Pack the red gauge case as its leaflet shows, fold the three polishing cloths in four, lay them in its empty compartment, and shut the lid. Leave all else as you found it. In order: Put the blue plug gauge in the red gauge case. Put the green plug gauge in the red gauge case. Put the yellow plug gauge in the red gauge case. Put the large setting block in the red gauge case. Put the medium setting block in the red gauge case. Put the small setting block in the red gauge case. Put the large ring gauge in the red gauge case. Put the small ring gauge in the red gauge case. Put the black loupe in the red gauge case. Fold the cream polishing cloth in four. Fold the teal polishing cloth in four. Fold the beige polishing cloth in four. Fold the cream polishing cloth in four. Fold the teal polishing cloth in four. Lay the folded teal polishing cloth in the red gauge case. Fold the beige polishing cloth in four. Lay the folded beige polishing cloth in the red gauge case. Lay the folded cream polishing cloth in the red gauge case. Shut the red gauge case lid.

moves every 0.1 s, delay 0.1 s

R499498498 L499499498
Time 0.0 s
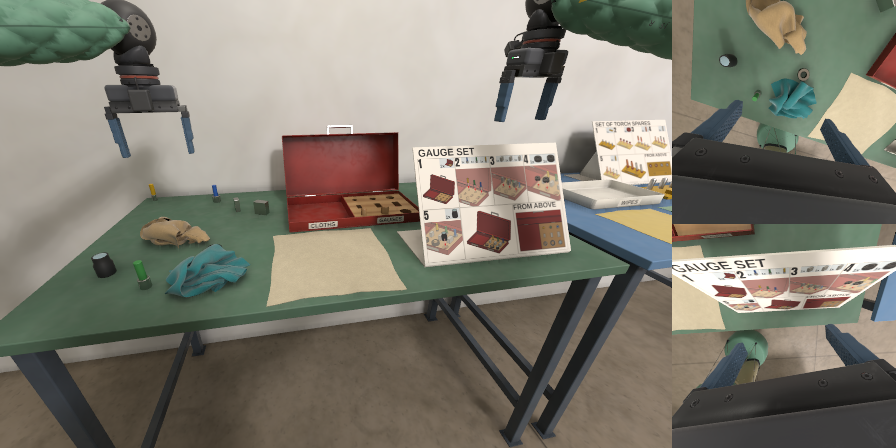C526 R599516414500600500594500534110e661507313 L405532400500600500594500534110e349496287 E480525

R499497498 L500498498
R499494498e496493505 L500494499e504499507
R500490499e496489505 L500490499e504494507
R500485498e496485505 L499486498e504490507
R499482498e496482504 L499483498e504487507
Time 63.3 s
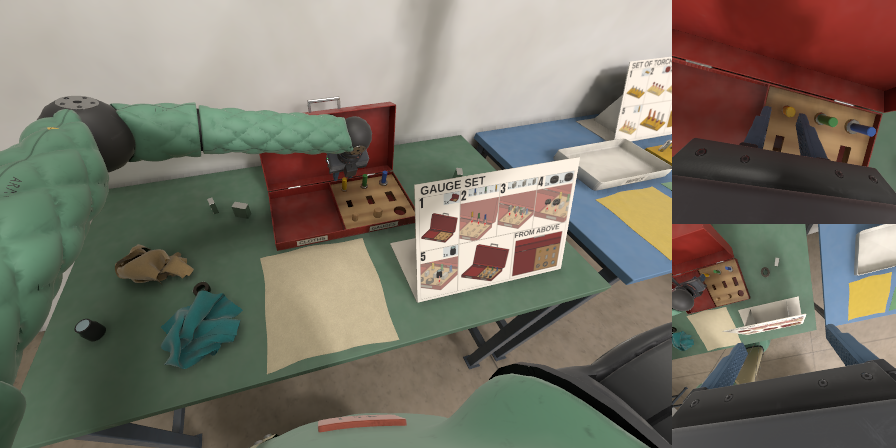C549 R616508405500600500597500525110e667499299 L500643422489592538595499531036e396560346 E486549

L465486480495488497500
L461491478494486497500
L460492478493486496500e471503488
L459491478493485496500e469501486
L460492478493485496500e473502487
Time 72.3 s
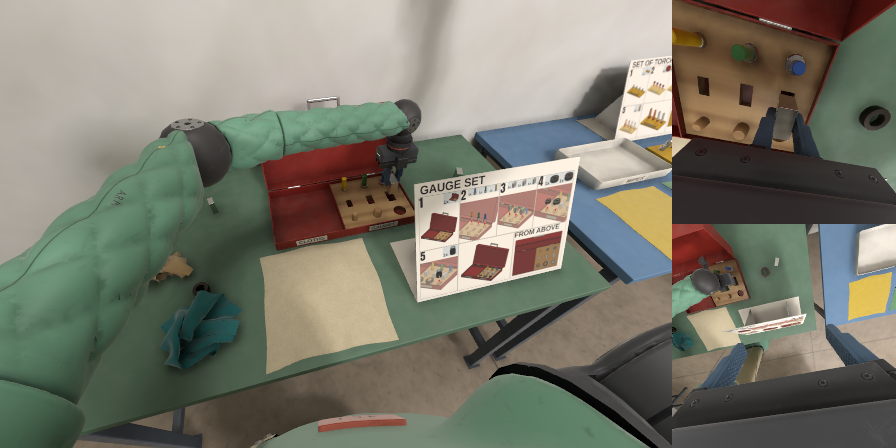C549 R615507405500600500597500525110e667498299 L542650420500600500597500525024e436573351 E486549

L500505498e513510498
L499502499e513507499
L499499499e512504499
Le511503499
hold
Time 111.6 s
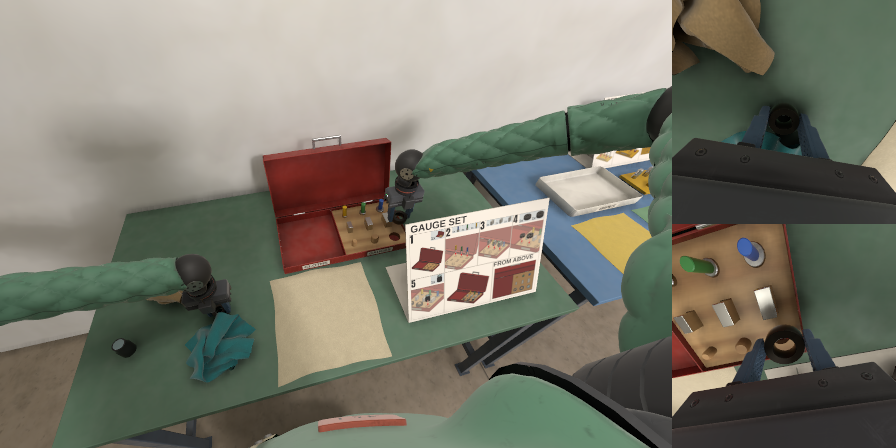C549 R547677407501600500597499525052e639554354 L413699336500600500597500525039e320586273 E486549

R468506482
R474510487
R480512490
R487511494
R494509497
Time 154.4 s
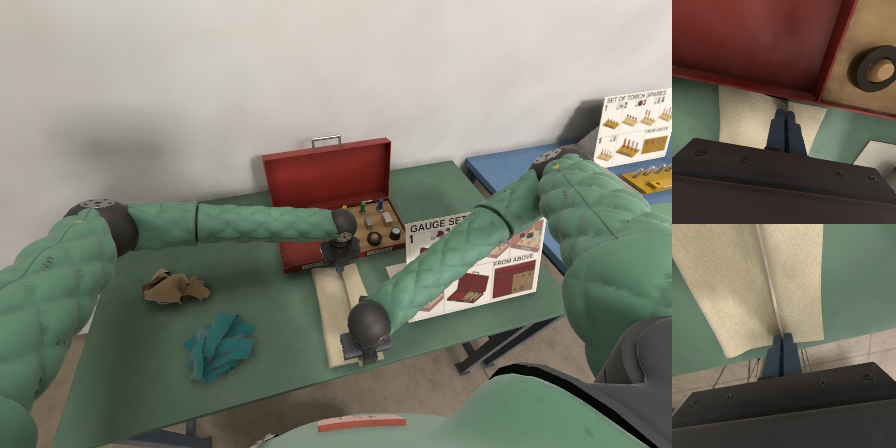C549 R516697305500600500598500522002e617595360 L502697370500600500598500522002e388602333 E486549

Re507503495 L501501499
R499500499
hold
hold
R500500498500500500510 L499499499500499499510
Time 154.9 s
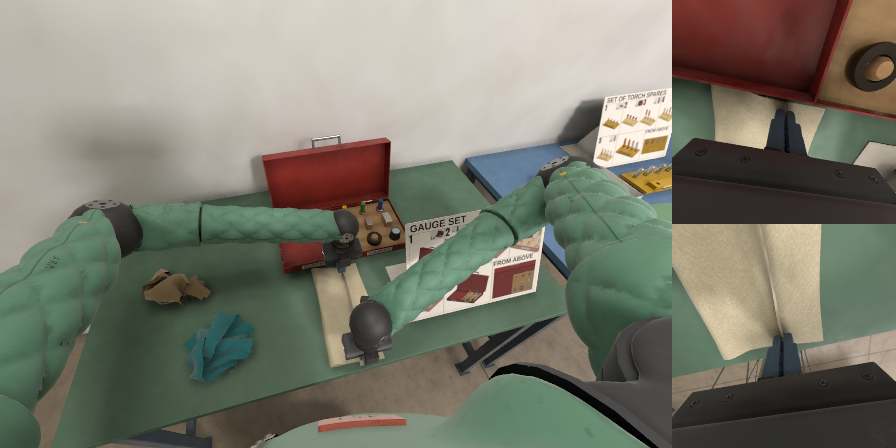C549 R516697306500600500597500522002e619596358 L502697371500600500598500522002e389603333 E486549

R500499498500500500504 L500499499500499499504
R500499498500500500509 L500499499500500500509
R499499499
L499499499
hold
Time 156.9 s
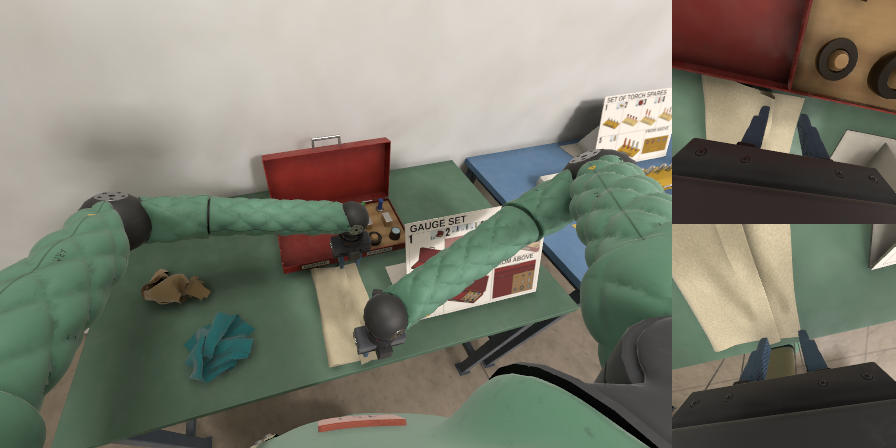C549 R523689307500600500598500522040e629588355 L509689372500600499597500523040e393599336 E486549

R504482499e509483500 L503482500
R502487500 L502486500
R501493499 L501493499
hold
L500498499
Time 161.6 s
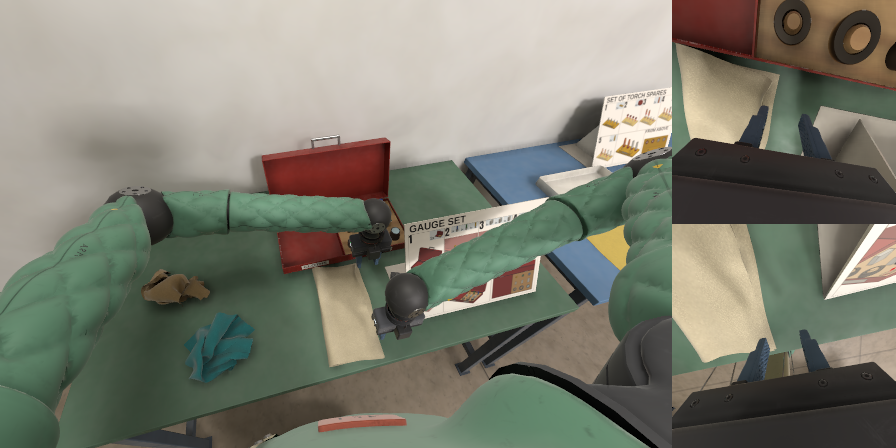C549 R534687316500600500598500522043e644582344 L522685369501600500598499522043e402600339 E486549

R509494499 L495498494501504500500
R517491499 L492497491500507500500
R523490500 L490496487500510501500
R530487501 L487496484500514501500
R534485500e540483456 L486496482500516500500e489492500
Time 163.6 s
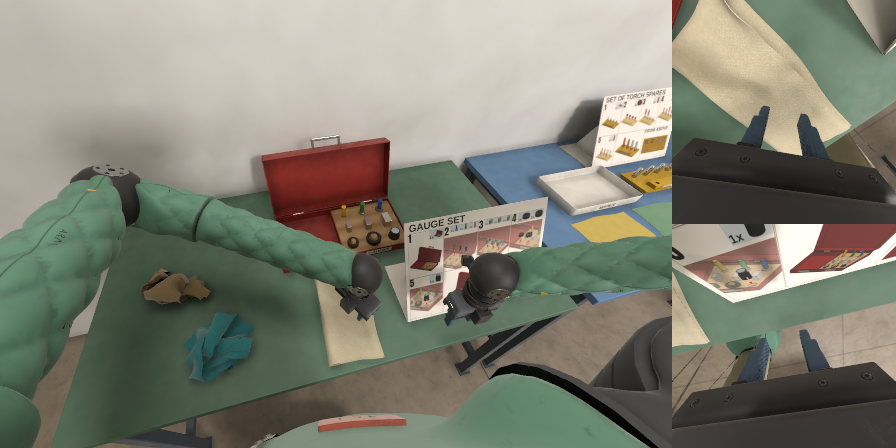C549 R575674321500600500598500522043e682560292 L510686329497600507564508424040e394588341 E486549

R511497500 L499501475501516502497e512493506
R511497500 L499501475501516502500
R511498500 L500501476501517501500
R510498500 L500502476501516501500
R510497500 L499503476501515501500
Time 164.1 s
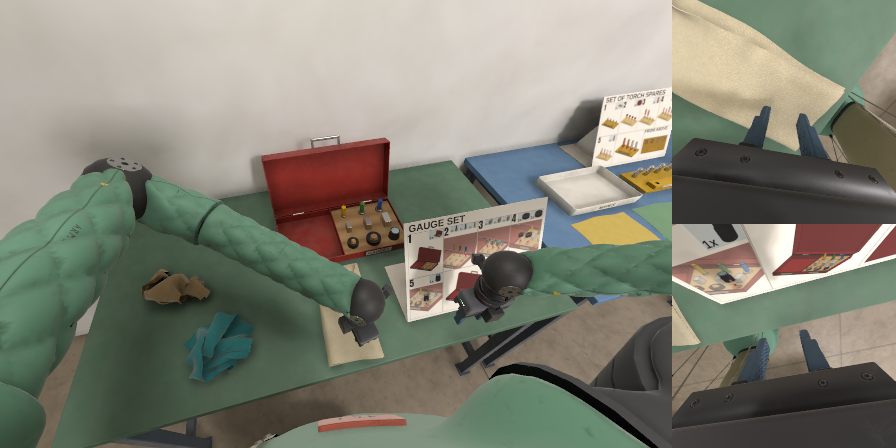C549 R581673321500600500597500522043e685558284 L509688316497599510538511408037e400586344 E486549

R508498500 L500505478501513501500
R506498500 L500508481501510501500
R504498500 L500509486501506501500
L500510489500504501500e509504502
R500499499 L500508493
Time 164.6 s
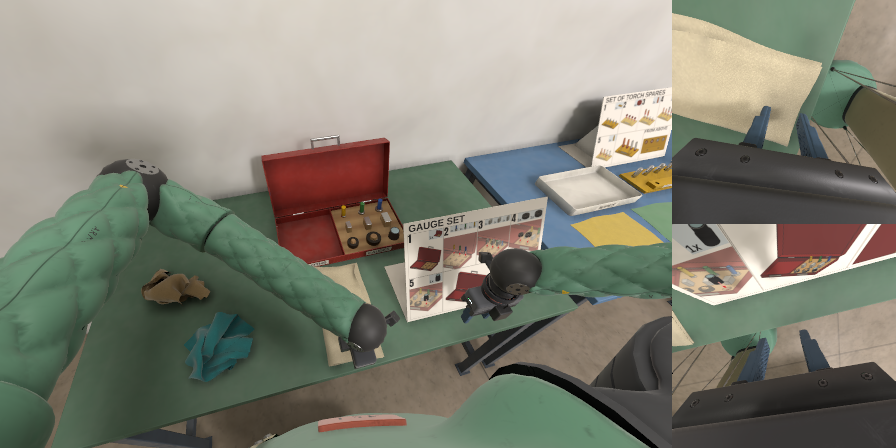C549 R585673322500600500598500522043e686557280 L510692308497599512522513403037e405588345 E486549

L500505496
hold
L499500498
hold
hold
L500501499
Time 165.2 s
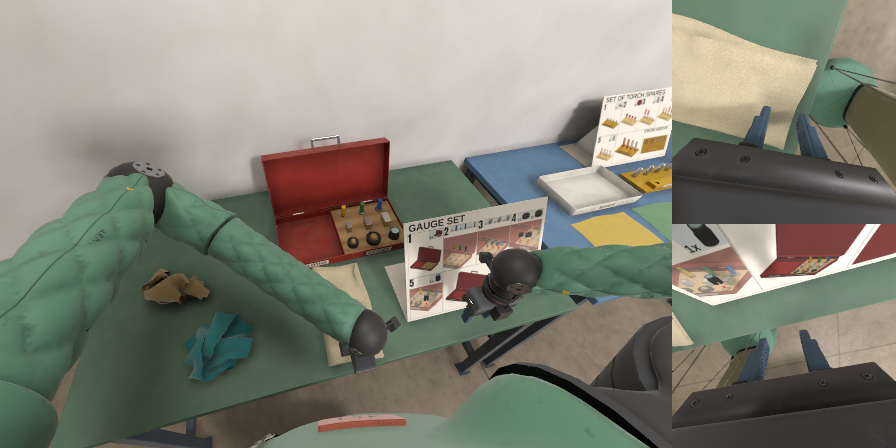C549 R585673322500600500598500522043e686557280 L510694307497599512522512403037e406589344 E486549

L500504499500500499500
L500507499
R499498499 L499509499500499499500
L500508498
L500505499
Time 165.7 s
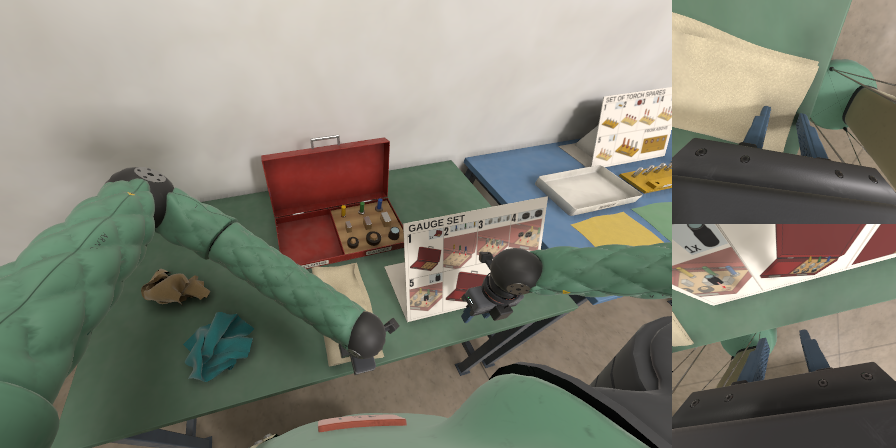C549 R585673322500600500598500522043e686557280 L510698307498599512523512403037e405592343 E486549

L499503499
hold
L499503500
hold
hold
L499502500501500500494
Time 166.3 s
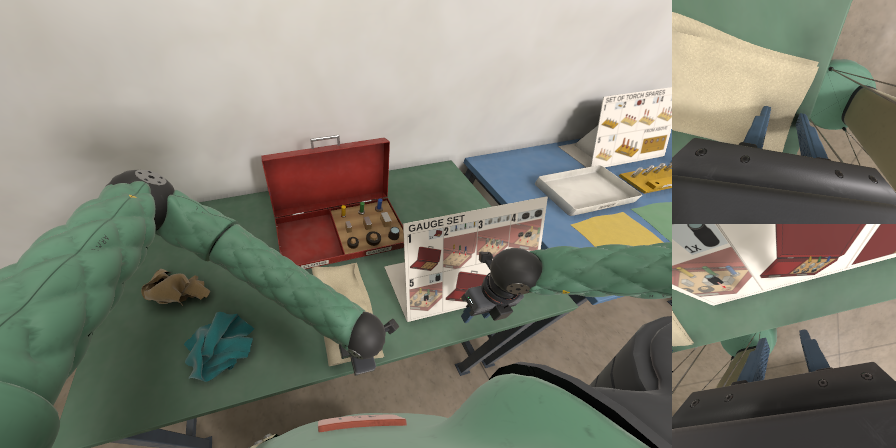C549 R585673322500600500598500522043e686557280 L510699307498599511522511403037e405593343 E486549

L499502501
L498502502501500500492
L498502503501500500492
L498502504
L498502505502500500492
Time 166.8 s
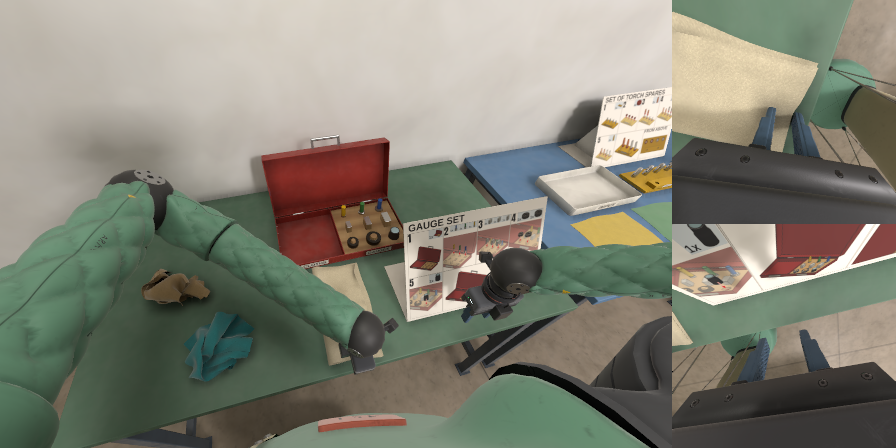C549 R585673322500600500598500522043e686557280 L510699307498599510522510403024e405593344 E486549

L498501506
L498501505502500500493
L498501505
L498501505501500500495
L498501505
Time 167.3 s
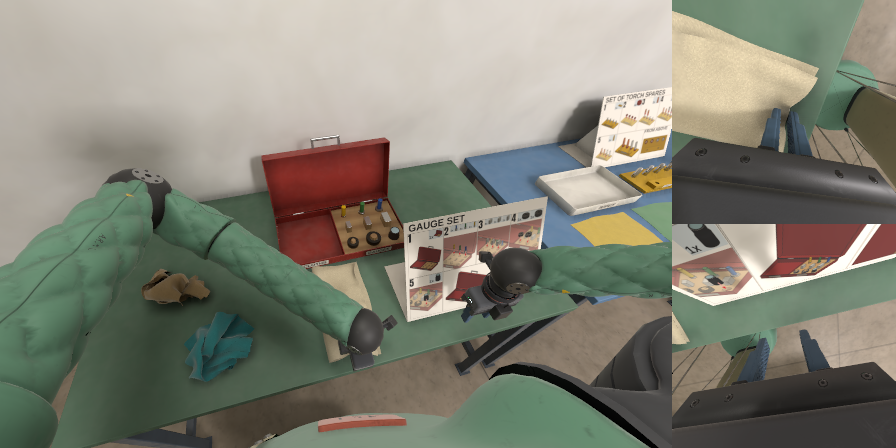C549 R585673322500600500598500522043e686557280 L510699310498599512522512403007e404592343 E486549

L498502503500500500497
hold
L499503500
hold
L499503500500500500497
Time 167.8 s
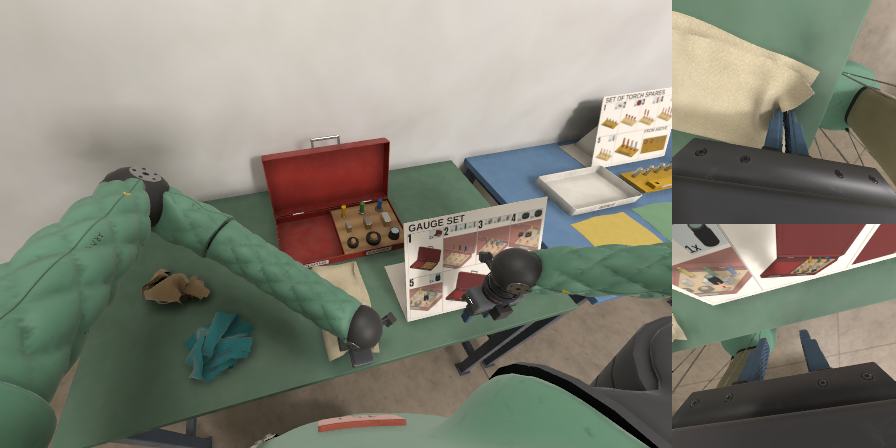C549 R585673322500600500598500522043e686557280 L509698311498599512522512403005e403591344 E486549

Le504499501
hold
hold
hold
hold
L499502498498500499500
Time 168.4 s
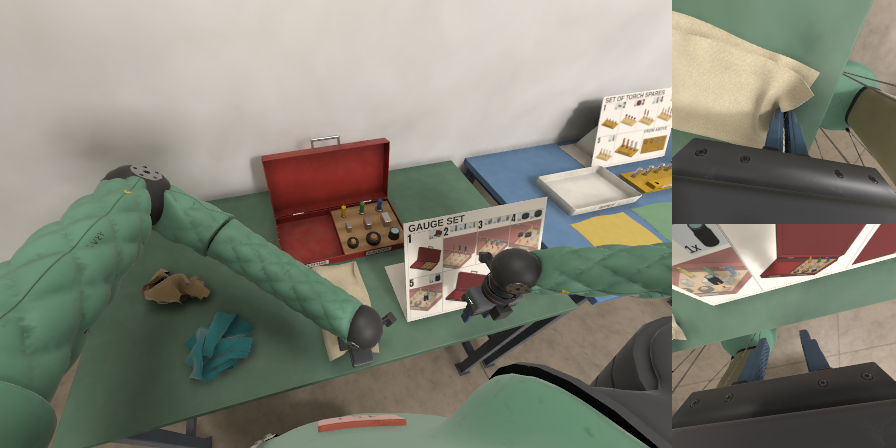C549 R585673322500600500598500522043e686557280 L509698311497599512522512403005e404590344 E486549

L500500497496500499500
L500497494495501498500
L501494490494501498500
L502491487493500499500
L502489486494500499500
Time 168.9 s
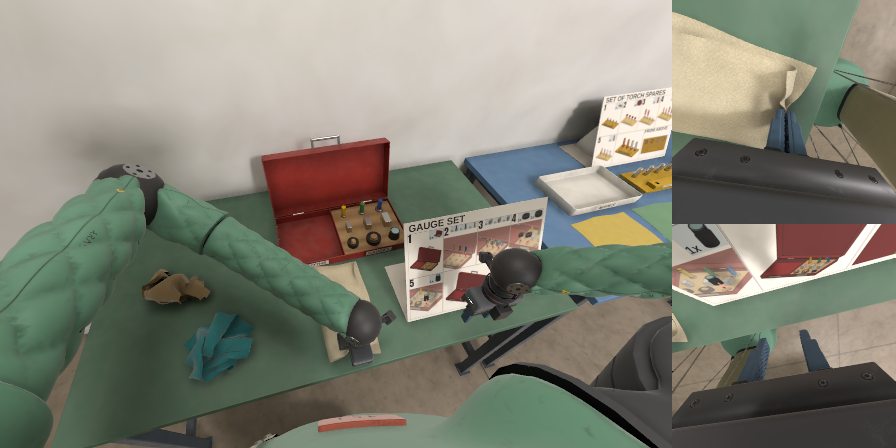C549 R585673322500600500598500522043e686557280 L510696308500600503522503403002e402589343 E486549

L501488489
L500487494
L499485502
L497485508
L496485512e496484503
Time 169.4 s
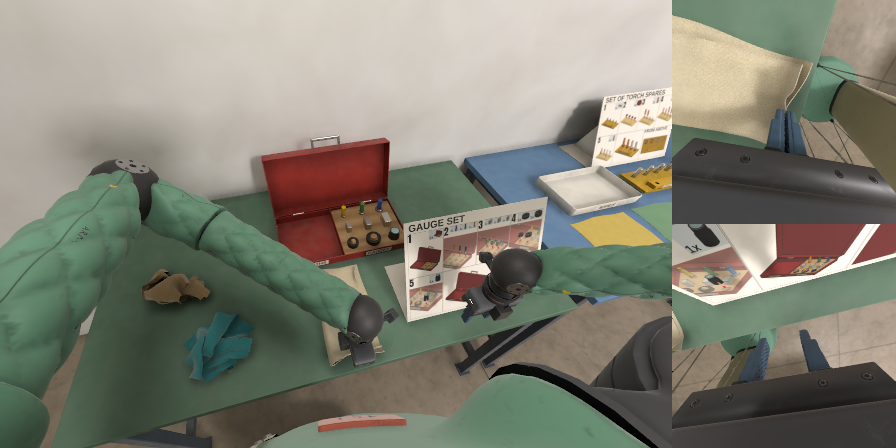C549 R585673322500600500598500522043e686557280 L510689307500600500522500402002e400586344 E486549

L496484514e496482503
L496485515e495482503
L496486515e494484502
L495488516
L495489518
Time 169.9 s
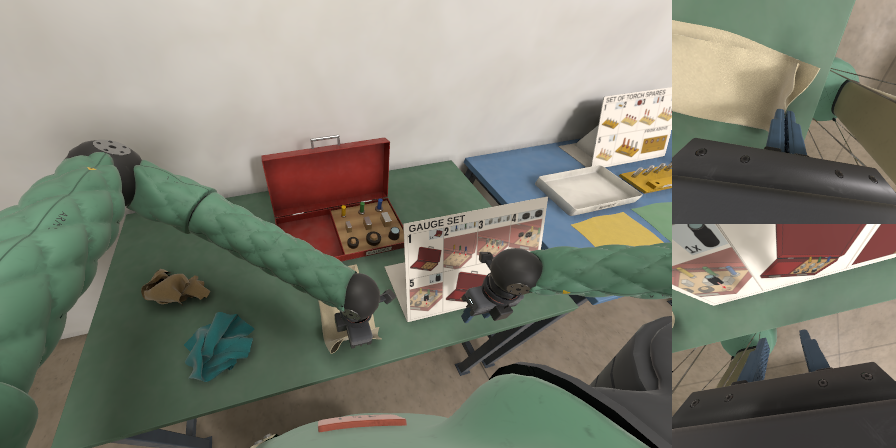C549 R585673322500600500598500522043e686557279 L508682316500600500522500402002e396577345 E486549

L495491518
L495492518
L495492519
L495493519
L495493516
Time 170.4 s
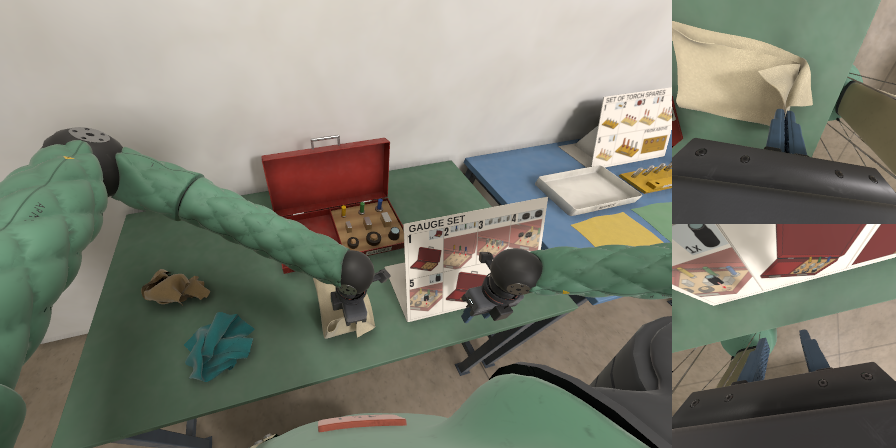C549 R585673322500600500598500522043e686557279 L506678327500600500522500402002e392571344 E486549

L496494513
L497495509
L498497506
hold
hold
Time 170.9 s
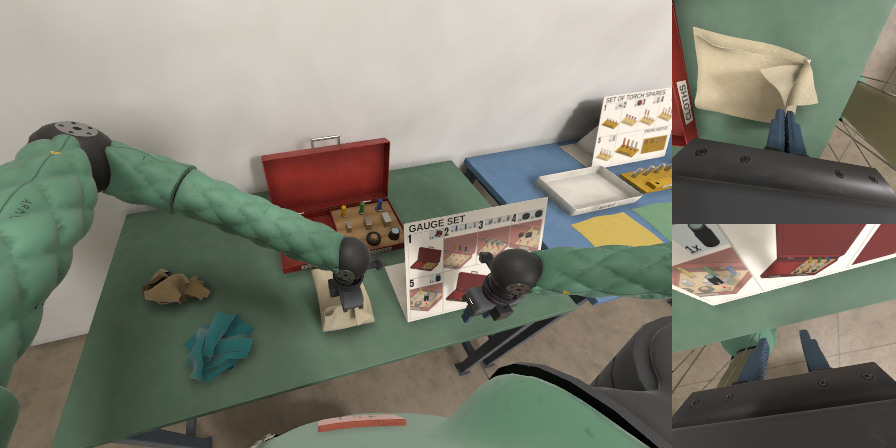C549 R585673322500600500598500522043e686557279 L505676332500600500522500402002e390569344 E486549

hold
hold
hold
L499499498
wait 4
L499498501
L498498504
L497497509e501495501
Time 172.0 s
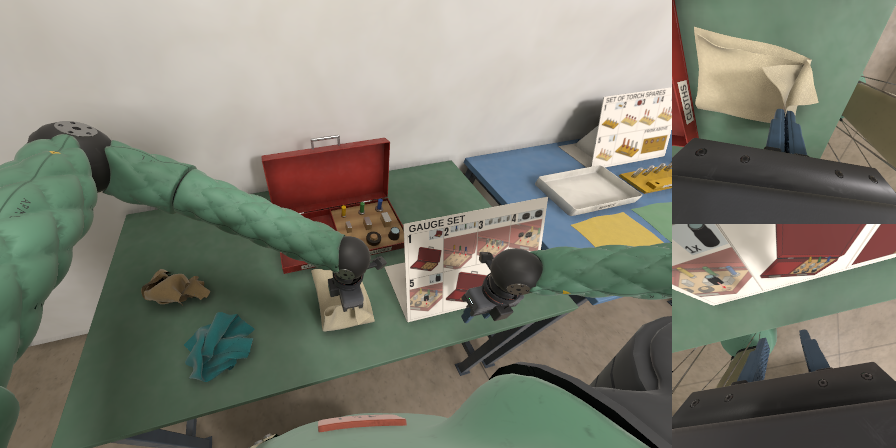C549 R585673322500600500598500522043e686557279 L504676333500600500522500402002e390569344 E486549

L496497513
L496496517500500500500
L495497519
L495498520
L495501521
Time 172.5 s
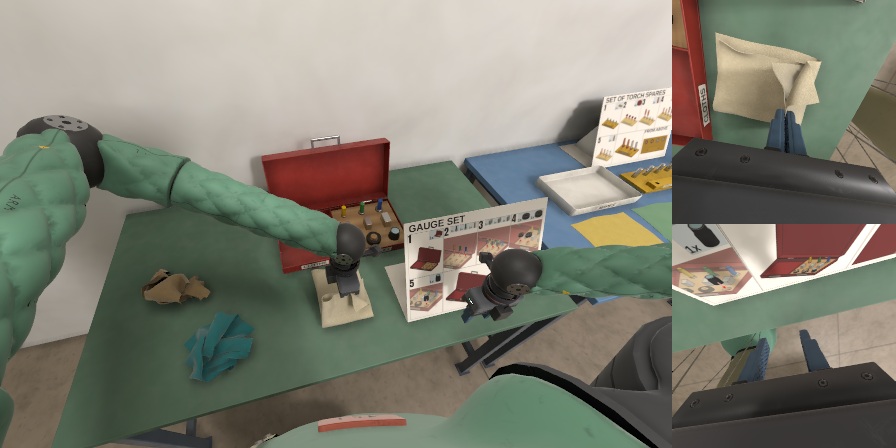C549 R585673322500600500598500522043e686557279 L502675342500600500522500402002e388567343 E486549

L495504520
L495507519e503502501
L495508518
L495509519
L495510518
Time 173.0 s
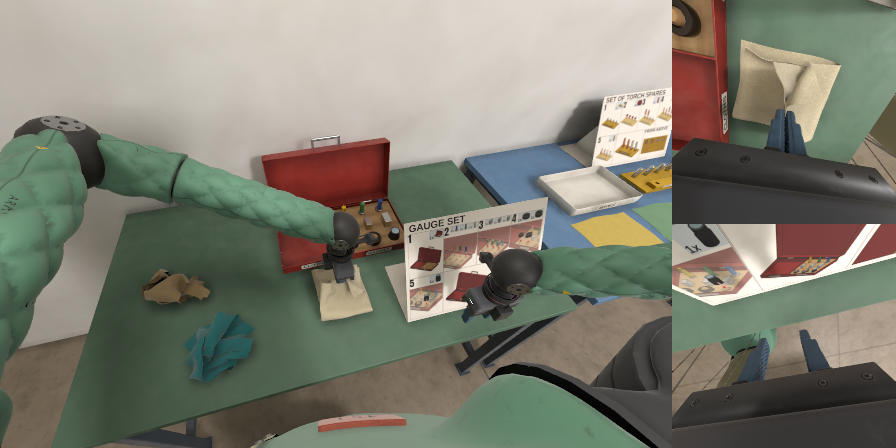C549 R585673322500600500598500522043e686557279 L500680353500600500522500402002e388567343 E486549

L495511517
L496512516
L496513515
L496514514
L497514511e509509502
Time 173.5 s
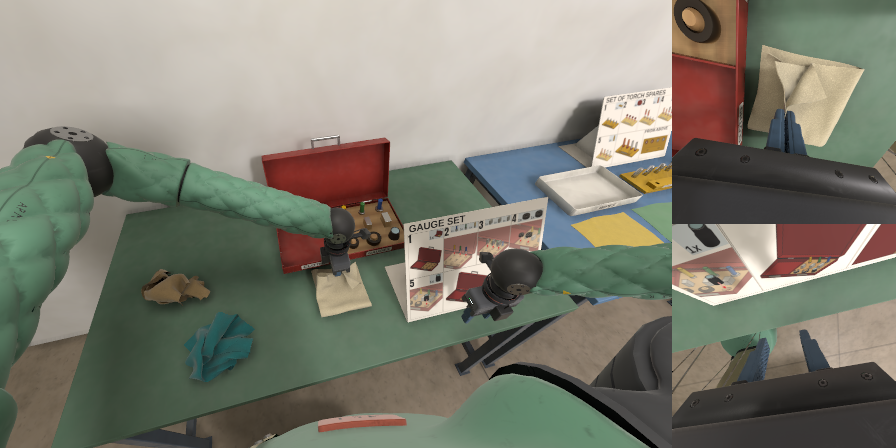C549 R585673322500600500598500522043e686557279 L498687363500600500522500402002e388572342 E486549

L498513507
L498513504
L498511501
L499508499
L499505498
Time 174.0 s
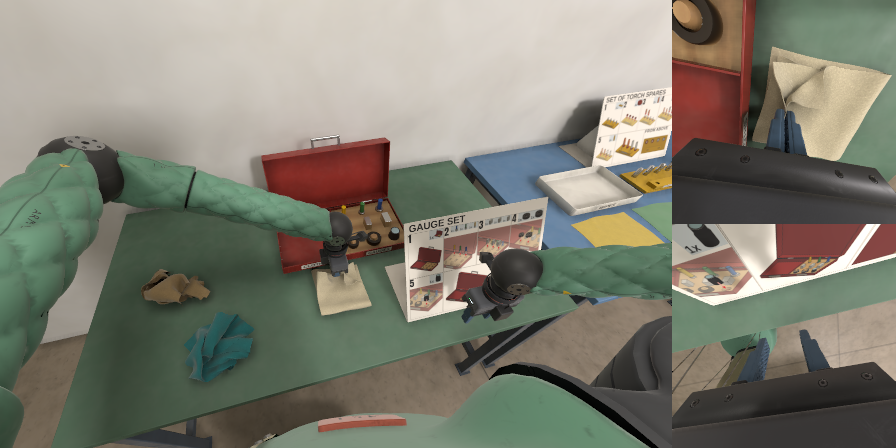C549 R585673322500600500598500522043e686557279 L497694365500600500522500402002e390576342 E486549

L500503498
L500501499
hold
hold
L499499498500500500510
L499500498500500500508
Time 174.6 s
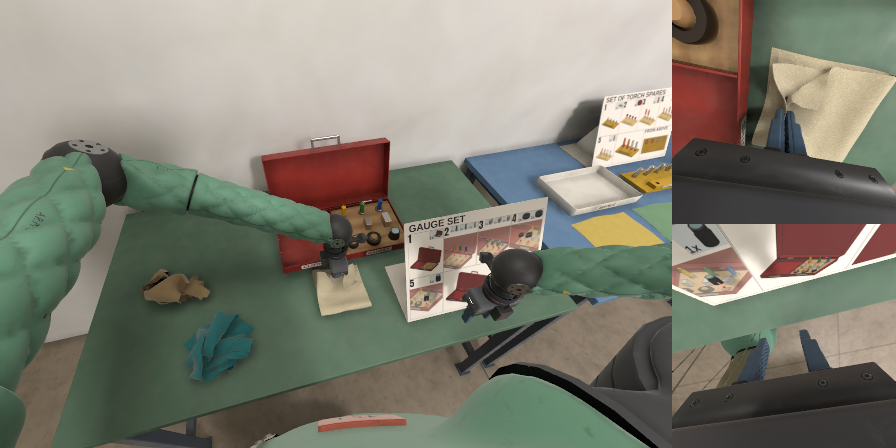C549 R585673322500600500598500522043e686557279 L498695365500600500522500402002e390577342 E486549

L499501499
L500501499500500500508
L499500500
L498500502
L498499505
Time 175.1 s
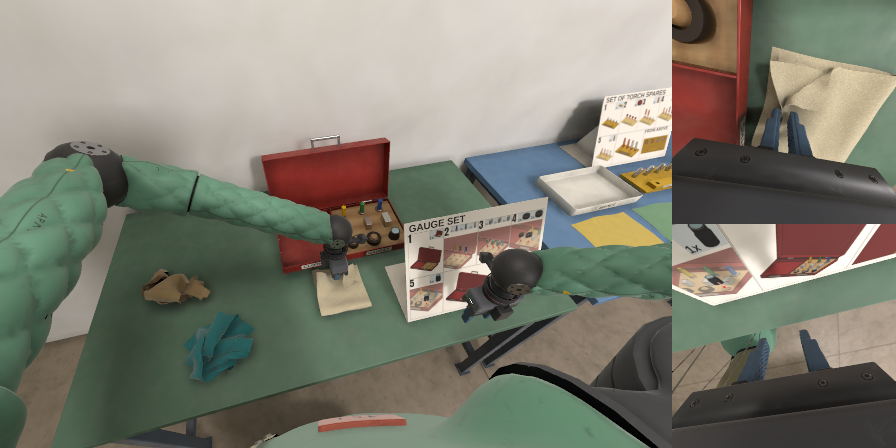C549 R585673322500600500598500522043e686557279 L497696366500600500522500402014e390578342 E486549

L498497506
L497492504
L496488501
L497485497500501500500
L498485494500504500500e501491502
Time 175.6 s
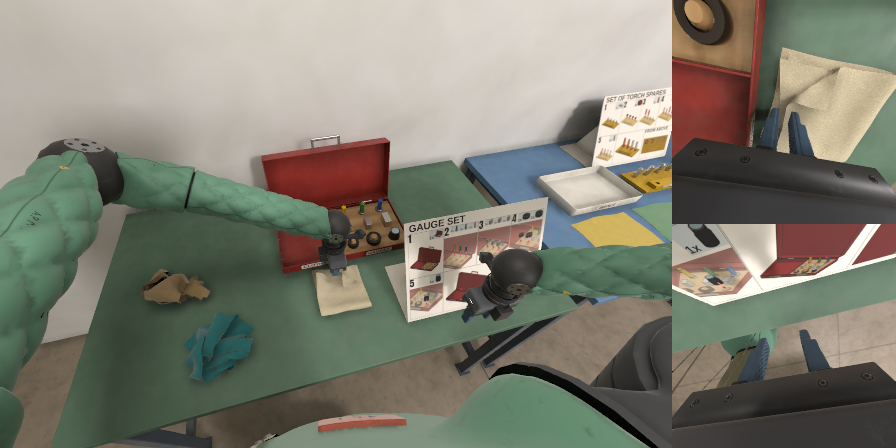C549 R585673322500600500598500522043e686557279 L496692367500600500521500402014e389575342 E486549

L500490490500509500500e504491503
L501495487500513500500
L503499484500515500500
L503499483500517500500
L503500483500517500500
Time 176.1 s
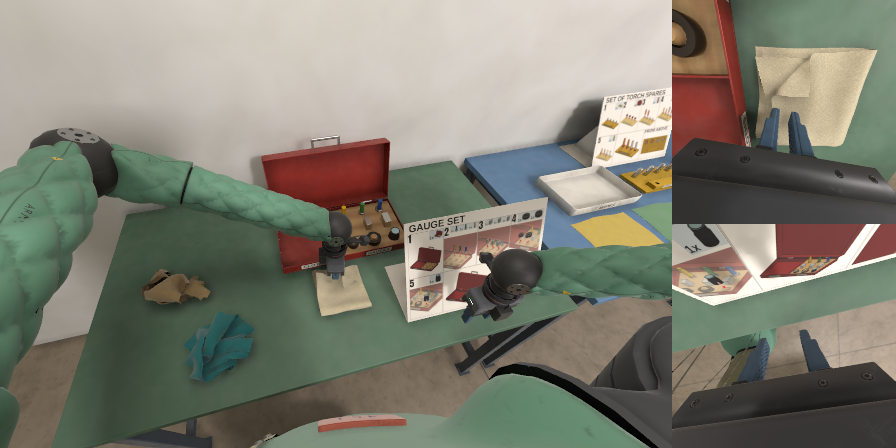C549 R585673322500600500598500522043e686557279 L497690361500600500498500400014e389572343 E486549

L503500483500517500500
L503499483500517500500
L503499484500517500500e508495504
L503500483500516500500e509496504
L503501485500515500500e510497504
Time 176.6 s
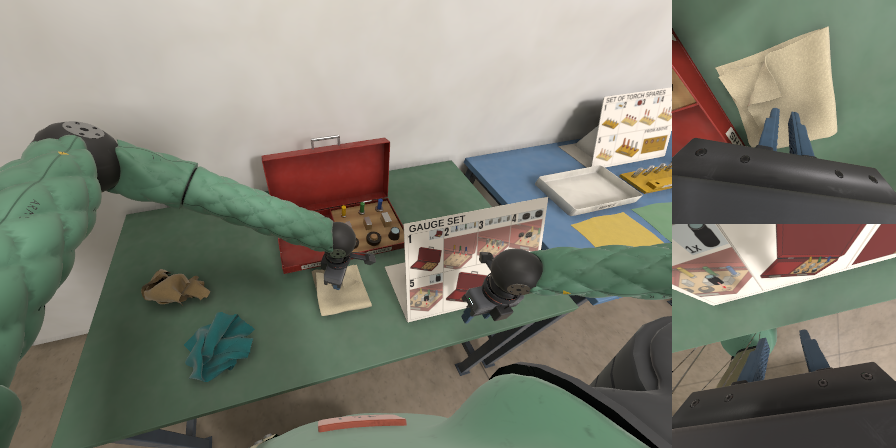C549 R585673322500600500598500522043e686557279 L499691353500600500467500406014e392569344 E486549

L503504489500511500500e510503503
L503508494500507500500
L503511498
L503511501
L503508502
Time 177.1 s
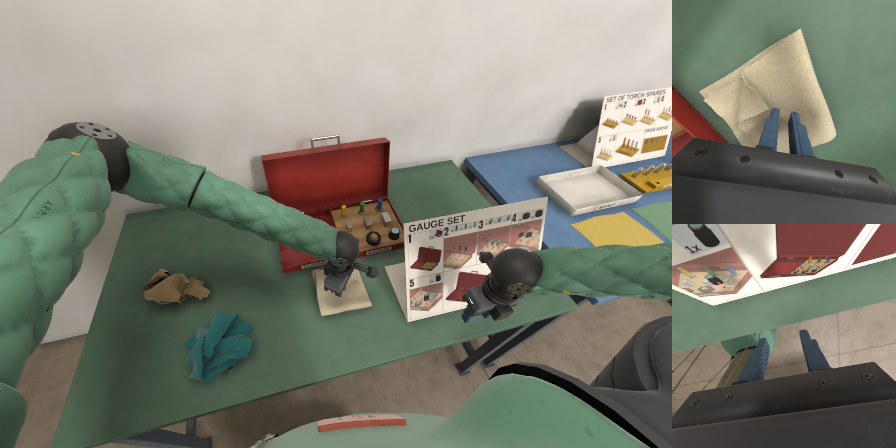C549 R585673322500600500598500522043e686557279 L501696350500600500455500410014e395572345 E486549

L503504503
L503501505
L504499508
L505499510
L505499511
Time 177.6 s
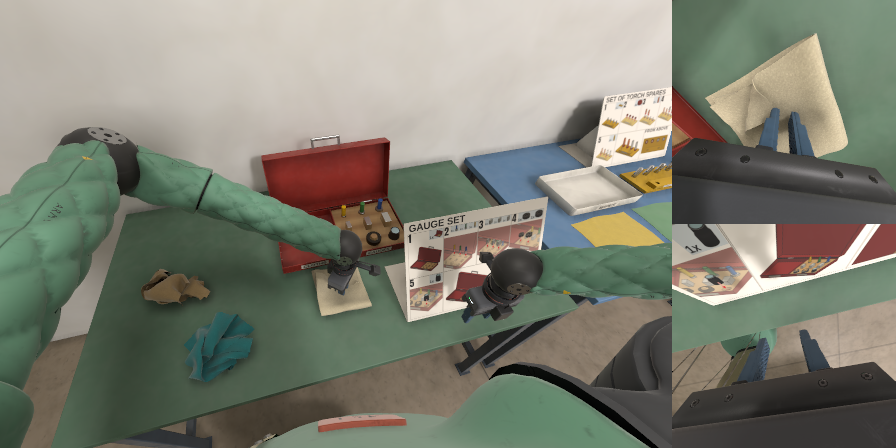C549 R585673322500600500598500522043e686557279 L504697354500600500456500410014e398573346 E486549

L505499511
L506498511
L506499510
L506499511
L505498511e512501503
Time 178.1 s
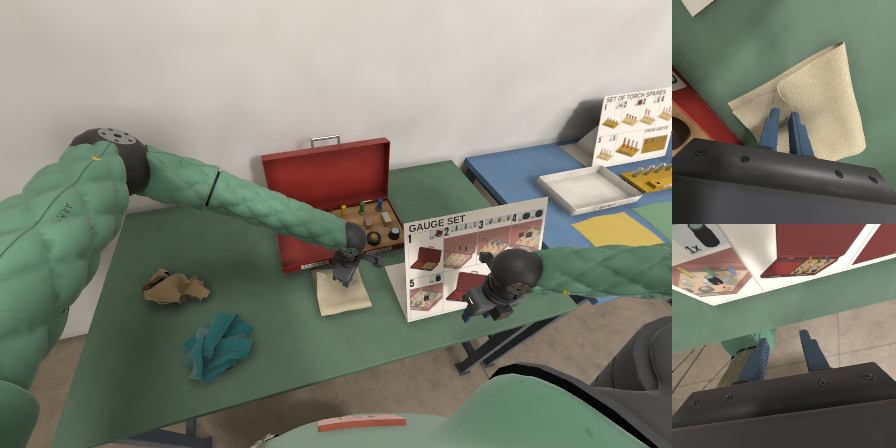C549 R585673322500600500598500522043e686557279 L507697361500600499456499410014e401574346 E486549

L505498512
L505498512
L506499510
L505499511
L505499511
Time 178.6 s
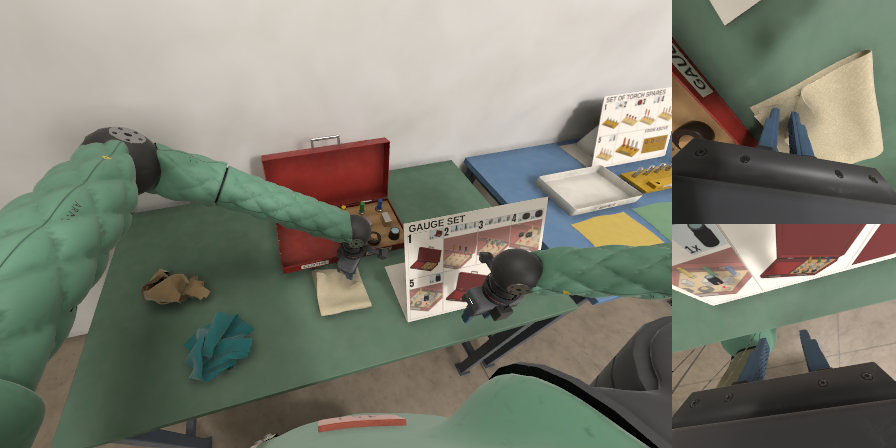C549 R585673322500600500598500522043e686557279 L510697367500600500456500410014e405574347 E486549

L505499511
L505498510
L502493508
L500488504
L497482501
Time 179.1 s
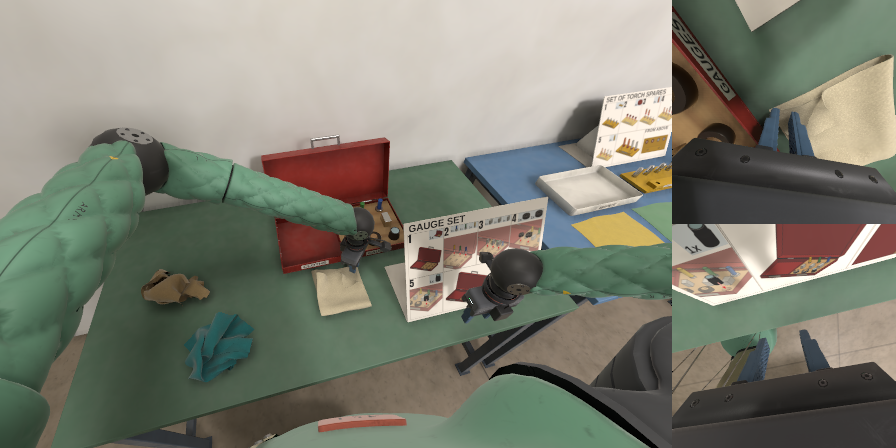C549 R585673322500600500598500522043e686557279 L512695373500600500456500410014e407574348 E486549

L494479497e496487501
L492477496
L492478497
L494482497
L496487497
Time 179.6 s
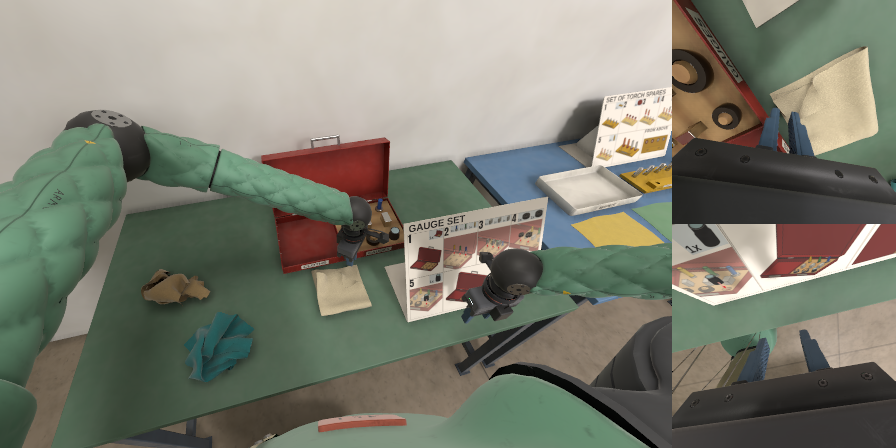C549 R585673322500600500598500522043e686557279 L509685372500600500456500410014e402566348 E486549

L498492498
hold
hold
L498501494500500500497
L496504489500500500494
L494508483
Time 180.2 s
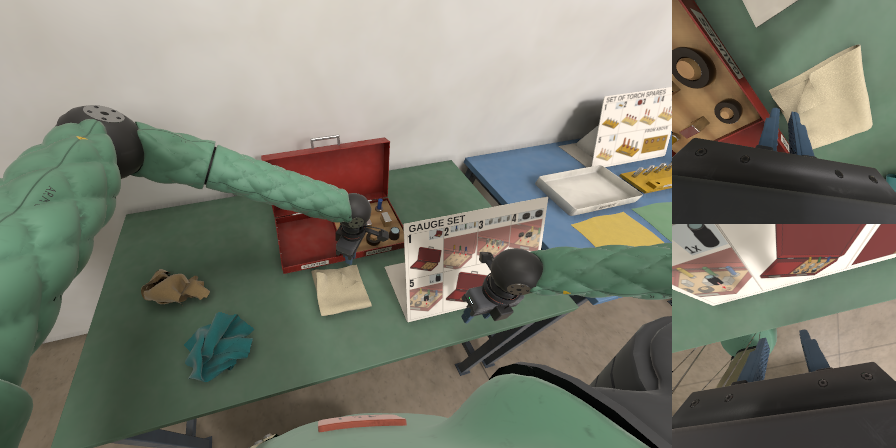C549 R585673322500600500598500522043e686557279 L508684370500600500456500410014e401566347 E486549

L493510478500500500496e499507499
L492511476e499506499
L493511476501500500497
L494511479
L495511482
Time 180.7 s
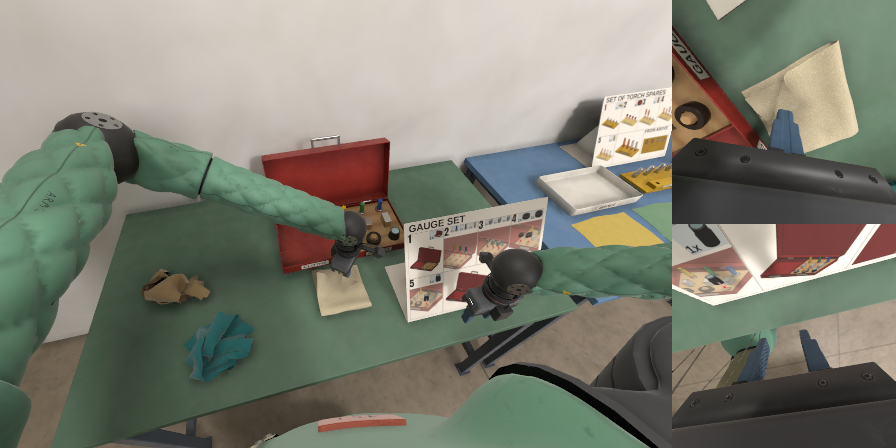C549 R585673322500600500598500522043e686557279 L505690359500600500456500410000e398569346 E486549

L496512489
L498512495
L499510499
L500509499
L500506500
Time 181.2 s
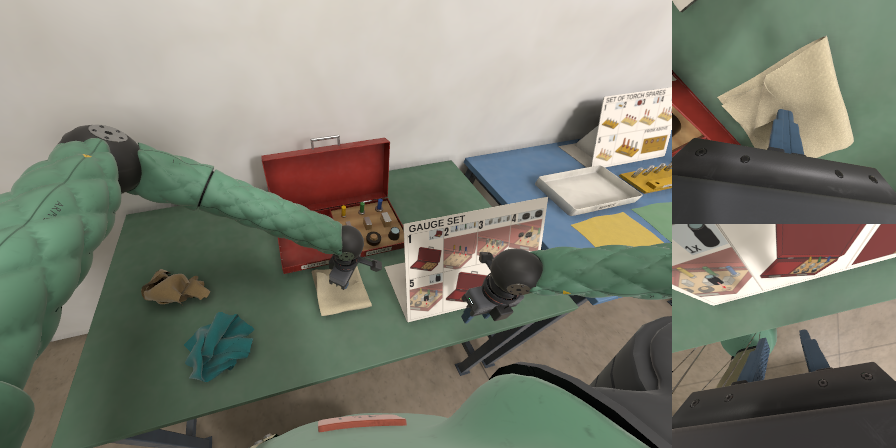C549 R585673322500600500598500522043e686557279 L504697356500600500456500410000e398573346 E486549

L501502501
L502499504
L503499506
L503499508
L503499508
